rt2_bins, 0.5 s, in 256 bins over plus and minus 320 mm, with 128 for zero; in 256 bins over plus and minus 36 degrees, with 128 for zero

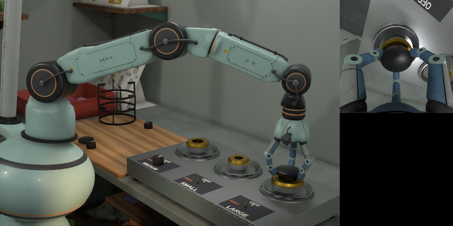R 391 -547 138, -1 0 -100, 1 100 0, 65, tips 0 -41 146, 35 20 146, -35 20 146. Base. Camera -638 -1339 673, 59 75 -29, 79 -61 1

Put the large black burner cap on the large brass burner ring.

0 128 128 123 128 127 128 135 128 119 131 140 135 132 116 135 132 128 128 128
